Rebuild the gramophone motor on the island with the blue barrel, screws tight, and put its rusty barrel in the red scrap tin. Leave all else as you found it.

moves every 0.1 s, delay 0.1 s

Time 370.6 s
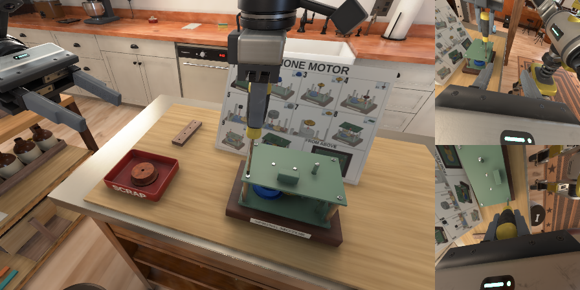C541 R518548316504600500486500401029e574500275 L462540309589535470468500405059e377535264 E518541

R500506499500522500500
R500505500500545500500
R500504500499555500500e497491496
R500504500500557500500e497489495
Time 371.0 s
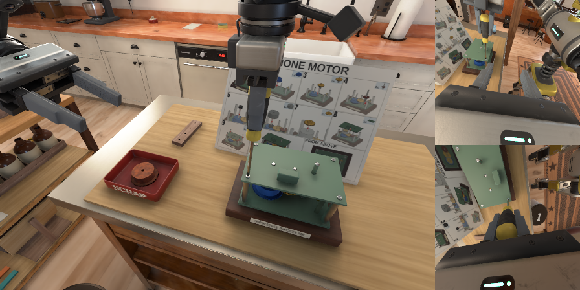C541 R518549316504600498450500414029e574498274 L462540309589535470468500405059e377535265 E518541

R499504499500558500500e497490495
R499504500500558500500e497490495
R499504500500558500500
R499504500500558500500
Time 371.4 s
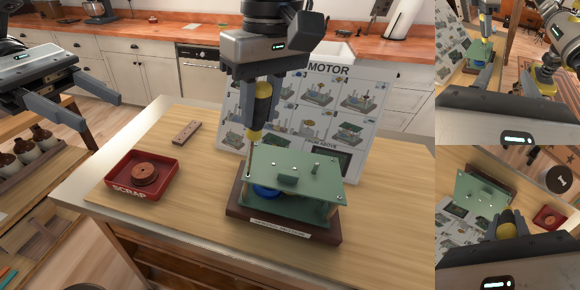C541 R518549316501600496402500480029e573494272 L462540309589535470468500405059e377535265 E518541

R499504500500558500500
R499504501500554500500
R500504501499535500500
hold
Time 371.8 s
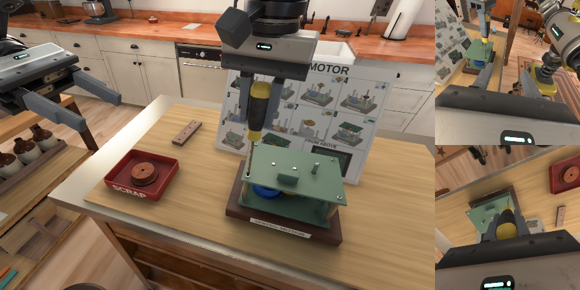C541 R517549316498600497416500554029e572490269 L462540309589535470468500405059e377535265 E518541

R500504500500504500500
hold
hold
R500504501499520500500
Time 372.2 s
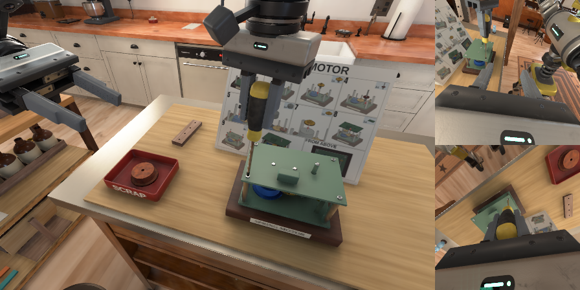C541 R517549316497600497419500558029e572490269 L462540309589535470468500405059e377535265 E518541

R500505501499539500500
R500505501500546500500e493487491
R500505500500546500500
R500505501500547500500
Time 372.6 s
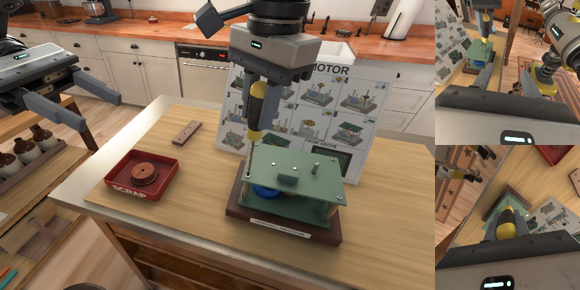C541 R517549316496600499464499593029e570485266 L462539309589535470468500405059e377535265 E518541

R500505501499545500500
R500505501499530500500
hold
hold
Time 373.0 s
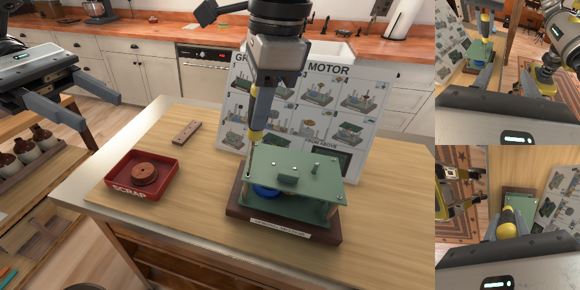C541 R517549316495600500503500600029e568482264 L462539309589535470468500405059e377535265 E518541

hold
R500497500500502499500
R500490500500500499500
R500484500
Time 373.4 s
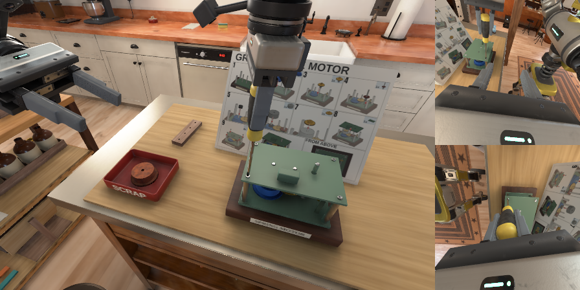C541 R517548316496600500503500600029e567482263 L462539309589535470468500405059e377535264 E518541

R501478499500497500500
R500484498500478500500
R500486500500458499500
R501486500500448499500
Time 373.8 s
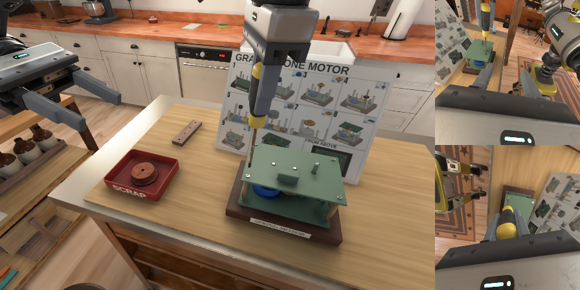C541 R517540316497600499471500596029e568482264 L462539309589535470468500405059e377535264 E518541

R500486498501446500500
R500488498502446501500
R500490499503446502500
R499492499504445503500e510507503
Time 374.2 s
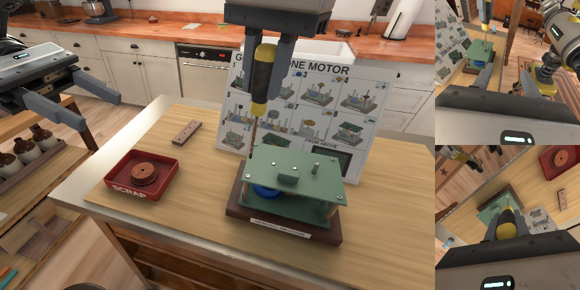C541 R517535315495600499407496536029e572486266 L462539309589535470468500405059e377535264 E518541

R499494499506445504500
R499497498507446505500
R498499498508447506500
R498500498510447507500
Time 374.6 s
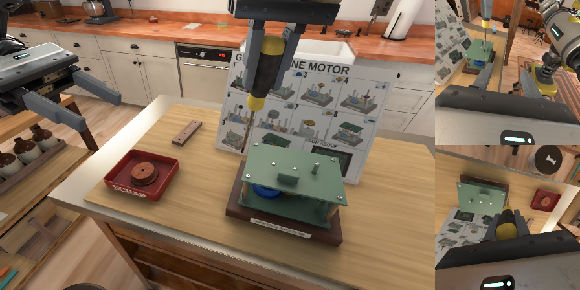C541 R517533315488599503406490467029e578491268 L462539309589535470468500405059e377535264 E518541

R498501498512447507500
R498503499514448506500
R497503499516449505500e519517501
R497503498519449505500
